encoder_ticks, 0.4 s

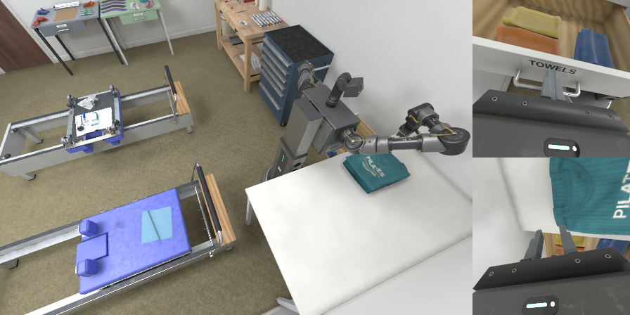R joints 131 41 -115 126 -73 6 74, 499 -279 1042, 34 -1 -94, -93 -15 -34, 33. L joints 73 61 -117 106 -13 24 -137, 420 232 764, 3 -83 -55, -100 -3 -2, 0. Torso joints 675. Base. Camera -789 -669 2081, 17 52 -84, 94 -35 -2
3538,2516,736,3485,1222,2118,2889,33,2881,2746,714,3253,1901,2325,491,0,675,0,0,2048

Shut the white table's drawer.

3540,2516,737,3484,1222,2120,2888,33,2821,2697,702,3180,1985,2392,491,0,673,0,0,2048
